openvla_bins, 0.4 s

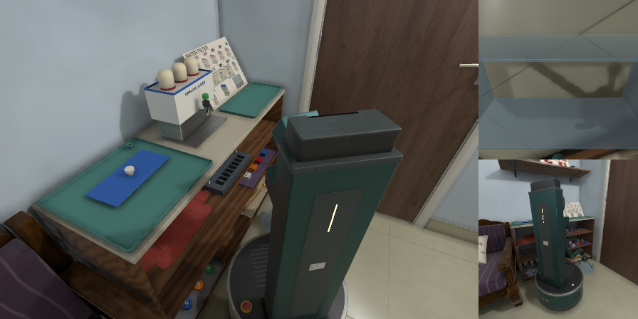R 307 357 1594, 2 79 61, -100 3 0, 148, tips 0 -107 136, 93 54 138, -94 54 138. Base. Camera 1362, -2 -79 -61

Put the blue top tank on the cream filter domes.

128 132 131 128 128 128 255 128 130 130 126 127 129 130 127 129 128 128 128
